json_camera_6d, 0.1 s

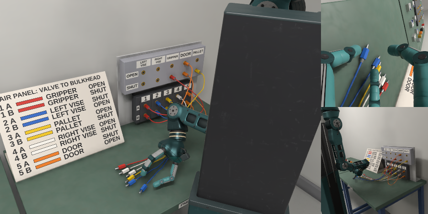R -41 232 971, -67 71 -22, -74 -67 11, 54, tips 0 -35 152, 31 18 152, -30 18 153. Base. Camera 739, 5 -86 -50
{"arm": {"position": [-0.041, 0.232, 0.971], "rotation": [0.073, -0.234, -0.970, -0.735, -0.669, 0.106], "gripper": 0.054, "thumb": [0.000, -0.035, 0.152], "index": [0.031, 0.018, 0.152], "middle": [-0.030, 0.018, 0.153]}, "base": [0.000, 0.000, 0.000]}

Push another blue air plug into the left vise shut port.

{"arm": {"position": [-0.042, 0.234, 0.972], "rotation": [0.079, -0.235, -0.969, -0.743, -0.662, 0.100], "gripper": 0.048, "thumb": [0.000, -0.032, 0.152], "index": [0.028, 0.016, 0.152], "middle": [-0.026, 0.015, 0.153]}, "base": [0.000, 0.000, 0.000]}
